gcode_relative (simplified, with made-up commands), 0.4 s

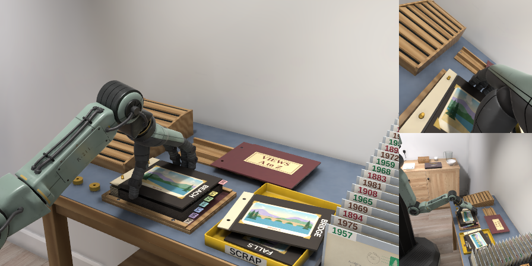R 483 328 43, 1 1 -100, 69 72 1, 115, tips 20 -27 139, 27 138 142, 5 137 144, -16 137 139. Base. Camera 394 -822 666, 14 90 -41, 99 -17 -2

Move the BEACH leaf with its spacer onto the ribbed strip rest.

G91 G1 X-0.2 Y-0.1 Z11.9
